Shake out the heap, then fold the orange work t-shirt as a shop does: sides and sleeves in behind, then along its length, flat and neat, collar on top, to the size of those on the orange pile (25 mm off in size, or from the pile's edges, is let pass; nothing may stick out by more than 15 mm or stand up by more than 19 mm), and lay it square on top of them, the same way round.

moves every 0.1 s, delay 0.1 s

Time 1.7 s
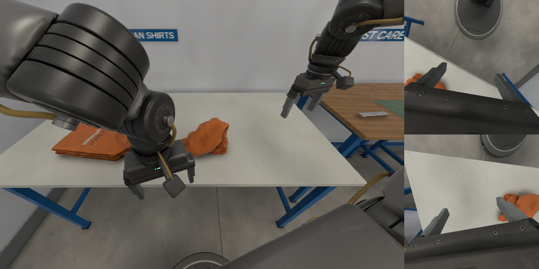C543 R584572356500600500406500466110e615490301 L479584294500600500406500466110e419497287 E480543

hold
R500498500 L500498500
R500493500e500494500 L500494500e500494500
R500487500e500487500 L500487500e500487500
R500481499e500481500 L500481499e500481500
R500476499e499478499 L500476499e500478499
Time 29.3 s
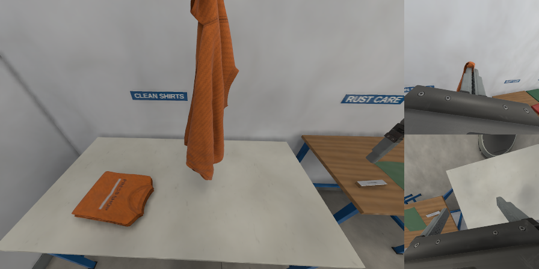C534 R625574313500600500400500505110e633493251 L502472366537504593593500463003e417476284 E503535

hold
hold
hold
hold
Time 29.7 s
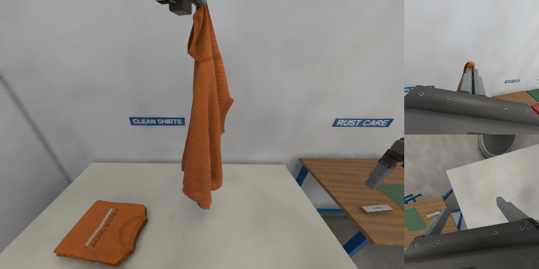C530 R624576314500600500400500504110e632494252 L500473366536504593593500464003e417478282 E502530

hold
hold
hold
hold
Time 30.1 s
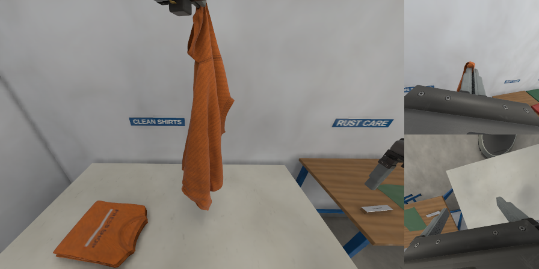C530 R624576314500600500400500504110e632494252 L500473366536504593593500464003e417478282 E502530

hold
hold
hold
hold
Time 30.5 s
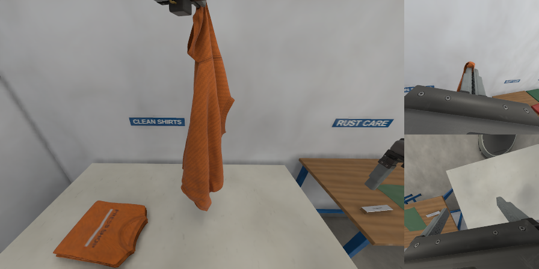C530 R624576314500600500400500504110e632494252 L500473366536504593593500464003e417478282 E502530

hold
hold
hold
hold
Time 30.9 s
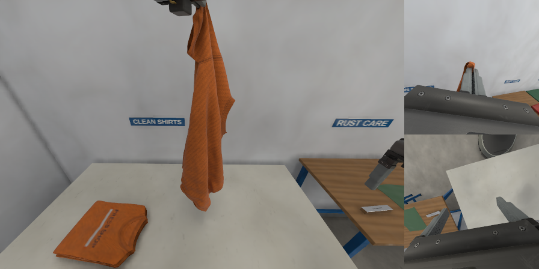C530 R624576314500600500400500504110e632494252 L500473366536504593593500464003e417478282 E502530

hold
hold
hold
hold
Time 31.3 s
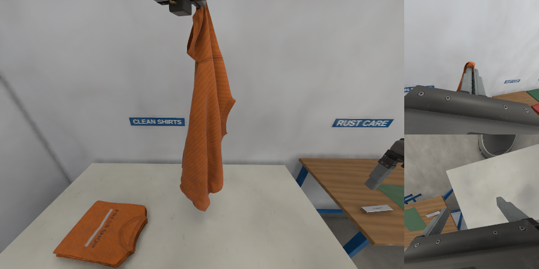C530 R624576314500600500400500504110e632494252 L500473366536504593593500464003e417478282 E502530

hold
hold
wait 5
L499500499499500498500
L499501499497500497500
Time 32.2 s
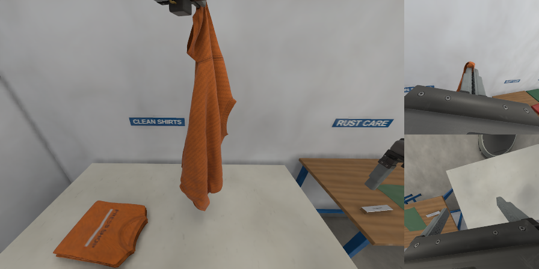C530 R624576314500600500400500504110e632494252 L500473366536504593593500464003e416478282 E502530

L498502498494500495500
L497502498492500493500
L496502497490500491500
L496503497489500490500
